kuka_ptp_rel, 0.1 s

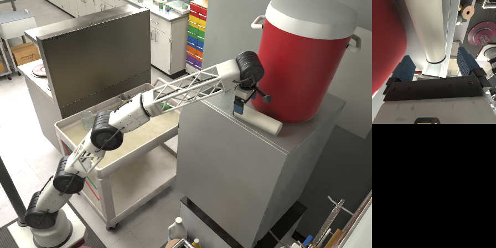R joints 40 34 -7 37 9 107 -135, 776 -598 1600, 20 3 -98, -97 -13 -20, 94. Camera -148 -1132 2343, 56 52 -65, 72 -70 6

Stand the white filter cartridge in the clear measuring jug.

PTP_REL {A1 -0.22, A2 -1.21, A3 0.73, A4 2.24, A5 -0.10, A6 -1.77, A7 -0.08}
GRIP(82.0)
